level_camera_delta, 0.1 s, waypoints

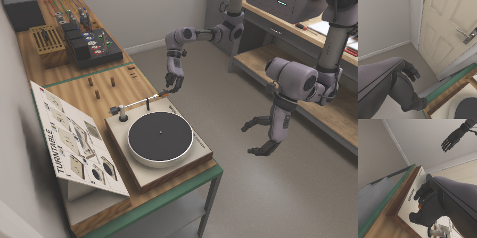R -14 700 876, -39 88 -26, 49 -4 -87, 32, tips 15 23 124, 23 70 125, 5 71 125, -11 40 66, -27 38 59. L 236 556 454, -59 78 19, -28 -43 86, 52, tips 15 -13 124, 24 -81 125, 5 -81 125, -14 -81 122, -35 -80 110. Base. Camera 1697, 3 72 69, 100 -4 0

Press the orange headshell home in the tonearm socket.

R487498494500500500501t500500500i500500500m500500500r500500500l500500500 L500500500500500500499t500500500i500499500m500500500r500499500l500500500 B500500500
